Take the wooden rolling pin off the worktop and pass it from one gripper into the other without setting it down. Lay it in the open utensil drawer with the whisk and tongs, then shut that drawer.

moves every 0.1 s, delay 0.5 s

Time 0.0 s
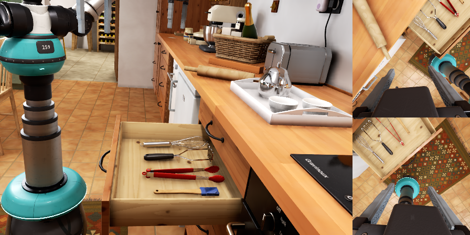C521 R442521471500600500440500420080e379476453 L502518571500600500439500421080e442473599

hold
R500503500 L500502500
R500509500e500509500 L500509500e500509500
R500517500e500518500 L500517500e500518500
R500523500e500523500 L500524500e500523501
R500526500e500523498 L500526500e500523502
R500525500e500522499 L500525500e500522502
R500521500e500520500 L500521500e500520500
R500519500e500520501 L500519500e500520499
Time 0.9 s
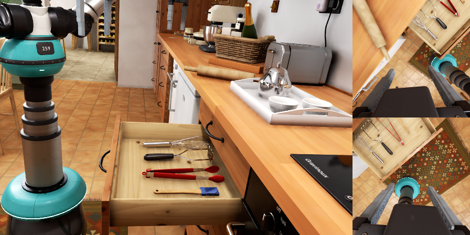C521 R442524471500600500439500420080e379477453 L502521571501600500439500421080e442474600

R500517500e500520501 L500517500e500520499
R500512500e500517502 L500512500e500517497
R500505500 L500505500
hold
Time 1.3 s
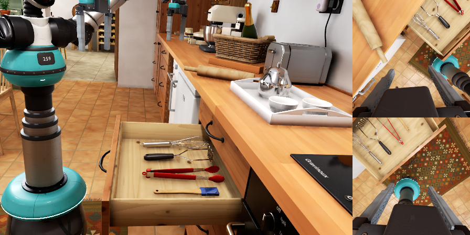C521 R442536471500600500439500420080e379489452 L502533571500600500439500420080e442487600

hold
hold
hold
R503502502501501499500 L506502502499499498500
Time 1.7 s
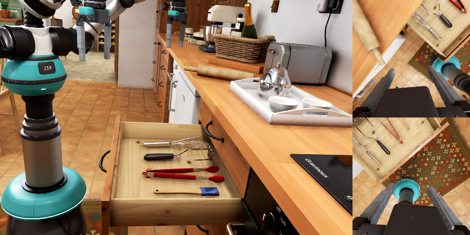C521 R442541471500600500440500420080e379495453 L502539571500600500439500421080e442493600

R507503504503501497500 L514505504498498496500
R514506508506502494500 L526510508496495493500
R519509511509504491500 L537513511494493489500
R523511514511505490500 L545515514493492487500
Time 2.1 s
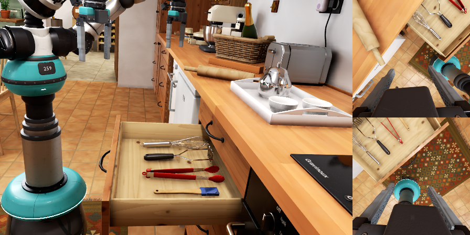C521 R442541471500600500440500420080e379496453 L502538571501600500439500421080e442493599

R525511514512505489500 L549516514493491485500
R526511514512505488500 L551517515492491484500
R526510515512506488500e498511490 L551516515492491484500
R526510515513506488500e499511491 L547515515493491486500
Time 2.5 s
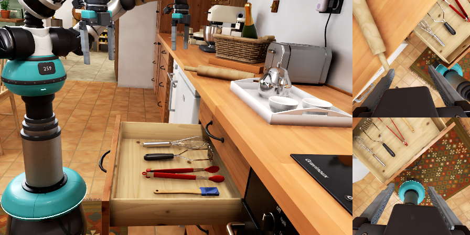C521 R448544474509599508437512423080e379498451 L513542574511599494445501417080e445497601

R526511514513505488500 L542512513494492487500
R526511514512505488500 L531508509495495490500
R526510514512505488500 L519505506497497493500
R524508513511505489500 L509502502
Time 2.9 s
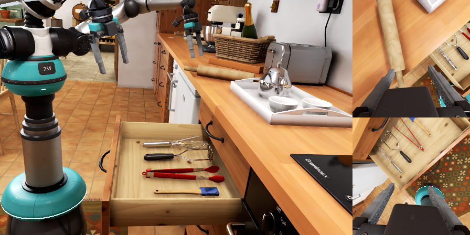C521 R457548480524595522436533431080e380502447 L532548579531594486455501411080e448503604

R520507511510505490500 L503501500
R515505508507503492500
R509504505505502495500
R504502502
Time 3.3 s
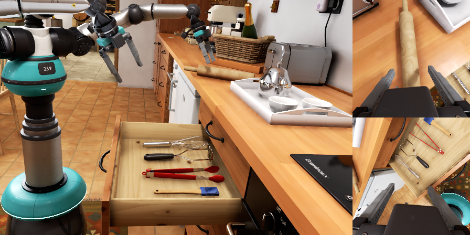C521 R469553486542583536438555444080e380508443 L547553584546587482464500407080e453510604

hold
hold
hold
L504506498
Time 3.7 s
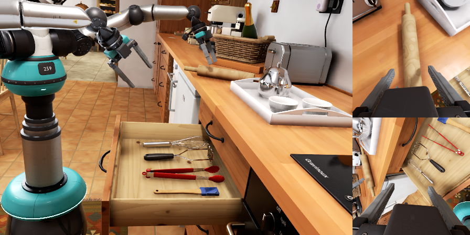C521 R477555490555572543444570455080e381515441 L549553584548586482465500406080e453511604

L509513497
L516522494
L519527493
L517526493
L513520495500500500460
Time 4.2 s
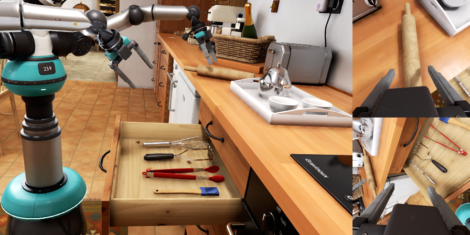C521 R478556490556571543444571457080e381516440 L549553584548586482465500406080e454511603

L509512497500500499460
L505508498500500499460
L502504499500500500460
L501501500500500500460
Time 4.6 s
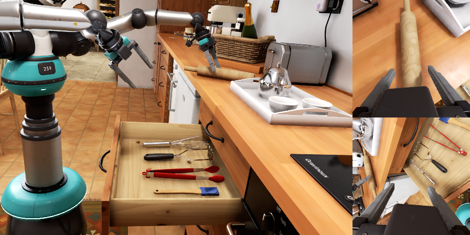C521 R478556490556571543444571457080e381516440 L555562582548586482465500406080e459515598

L500500500500500500460
L500500500500500500490
L500500500500500500490
L500500500500500500490
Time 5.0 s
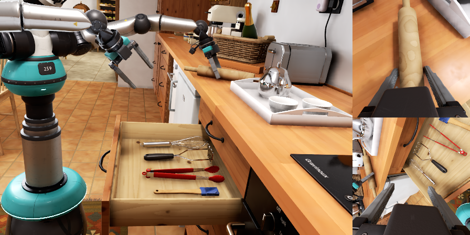C521 R478556490556571543444571457080e381516440 L559569580548586482465500406054e463520594

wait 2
L497494501
L493487501
L485476502499501500500
L477468504498502500500e479480524
L468467508497503500500e473481532
